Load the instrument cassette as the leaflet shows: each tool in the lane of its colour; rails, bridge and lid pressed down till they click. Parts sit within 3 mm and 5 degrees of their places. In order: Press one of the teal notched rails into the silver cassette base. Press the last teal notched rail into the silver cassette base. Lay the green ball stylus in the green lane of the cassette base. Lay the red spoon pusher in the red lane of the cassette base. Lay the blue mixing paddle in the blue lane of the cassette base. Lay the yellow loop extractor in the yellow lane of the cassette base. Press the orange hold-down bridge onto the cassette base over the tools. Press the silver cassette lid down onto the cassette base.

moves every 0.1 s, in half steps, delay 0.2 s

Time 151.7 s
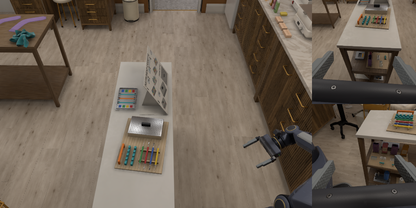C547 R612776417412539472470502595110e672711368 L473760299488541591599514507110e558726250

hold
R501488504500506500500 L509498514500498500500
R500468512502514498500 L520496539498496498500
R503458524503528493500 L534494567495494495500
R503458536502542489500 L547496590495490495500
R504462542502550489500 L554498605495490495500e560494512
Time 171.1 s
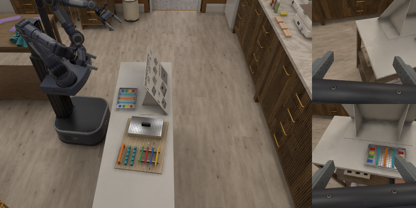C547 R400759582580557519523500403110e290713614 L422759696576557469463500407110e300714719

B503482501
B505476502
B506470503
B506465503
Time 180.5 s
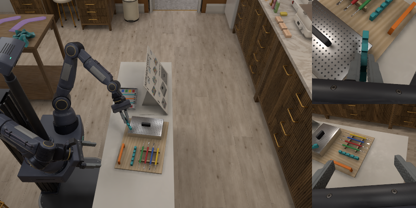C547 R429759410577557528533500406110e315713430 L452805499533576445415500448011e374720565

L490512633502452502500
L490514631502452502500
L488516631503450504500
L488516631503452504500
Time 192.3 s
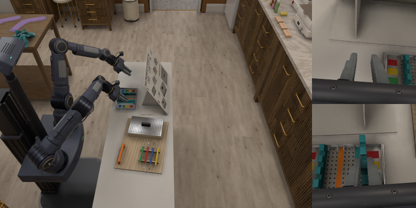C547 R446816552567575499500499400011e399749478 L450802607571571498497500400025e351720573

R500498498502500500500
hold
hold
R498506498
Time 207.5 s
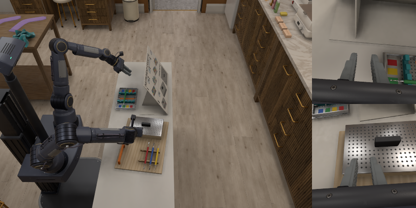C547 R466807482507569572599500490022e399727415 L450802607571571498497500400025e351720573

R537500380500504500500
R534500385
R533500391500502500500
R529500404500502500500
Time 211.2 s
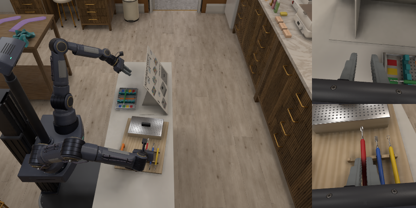C547 R482811452510568572599500486008e405736405 L450802606571571498497500400025e351720573

R468480621
R466490625502498500500
R466500623502498500500
R468506621500496500500
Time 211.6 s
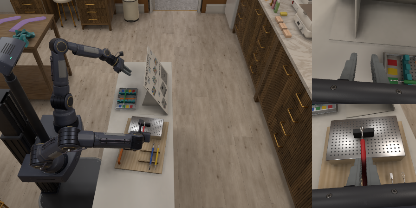C547 R476801476508569572599500489008e401730414 L450802607571571498497500400025e351720573

R468510623
R468514623500498500500
R469518619502498500500
R468520621502498500500
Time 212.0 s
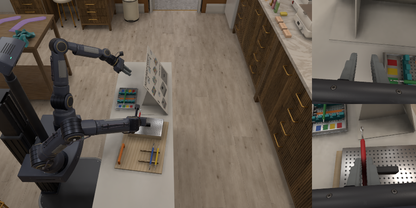C547 R469803503507569572600500491008e403730426 L450802607571571498497500400025e351720573

R469522619500498500500
R469524619500498498500
R469526619502498498500
R469528619502498500500
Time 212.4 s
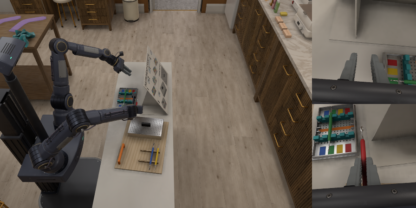C547 R463807530505569573600501493008e405733442 L450802607571571498497500400025e351720573

R471526608502498500500
R475524595500498500500
R482518571500498500500
R487512546
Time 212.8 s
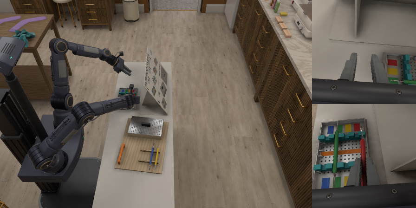C547 R457814556504568573600500495008e405741460 L450802607571571498497500400025e351720573

R493504518502500498500
hold
R498498498
hold
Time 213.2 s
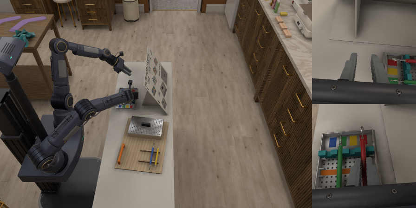C547 R454817567503569573600500496008e404747469 L450802607571571498497500400025e351720573

hold
R500502498502500500500
R502508498
R501512496
R499512496
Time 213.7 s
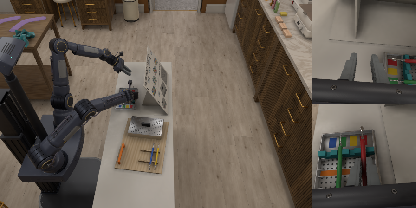C547 R454817567503568573600500496008e405747469 L450802607571571498497500400025e351720573

R498512498
R498512498
hold
hold
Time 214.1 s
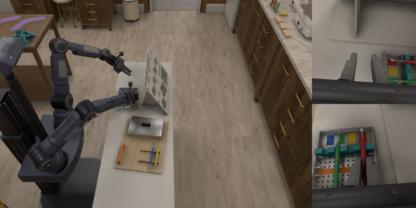C547 R454820567503568573600500496008e406748469 L450802607571571498497500400025e351720573

R500500498500500500514
R500500498500500500510
hold
hold
hold
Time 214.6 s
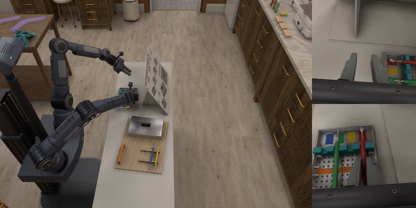C547 R454821567503568573600500495008e406749469 L450802607571571498497500400025e351720573

hold
hold
hold
R498472488
R499448476
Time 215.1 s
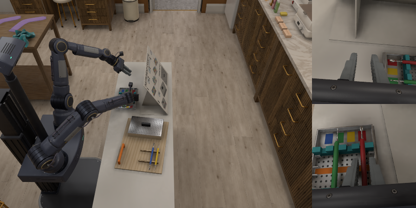C547 R454822567503568573600500495018e406749469 L450802607571571498497500400025e351720573

R507438445
R515446415
R523454393500502500500e505456415
R526468387e507466415
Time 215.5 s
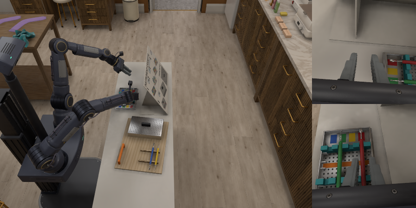C547 R455813561504568573600500495018e405743464 L450802607571571498497500400025e351720573

R529476382500502502500
R530480379
R528486380498502500500
R530490377
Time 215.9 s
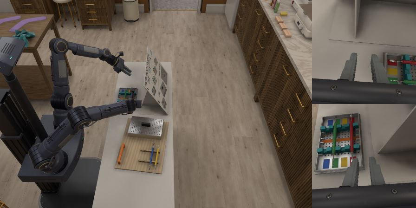C547 R462805534505568574600500493018e405734445 L450802607571571498497500400025e351720573

R530492376498502500500
R532492375
R529494382500502500500
R532498379
